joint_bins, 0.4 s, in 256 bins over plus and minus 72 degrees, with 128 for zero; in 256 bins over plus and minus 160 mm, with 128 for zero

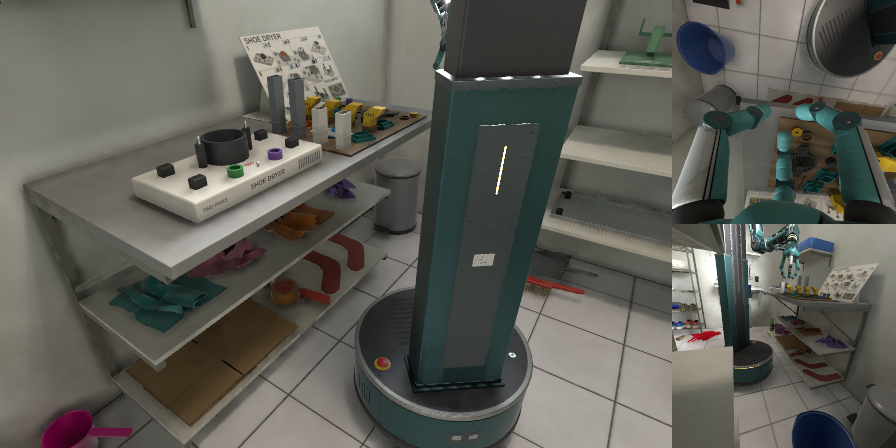R joints 5 6 101 -32 -83 -128, 449 -93 930, 0 0 -100, -49 87 0, 34, tips 0 -26 153, 22 13 152, -22 13 152. Torso joints 818. Base. Camera -891 361 1199, 86 -5 -50, -6 -100 -2

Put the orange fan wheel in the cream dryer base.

128 129 126 128 128 128 59 128 128 128 128 128 128 128 128 128 128 134 128 130
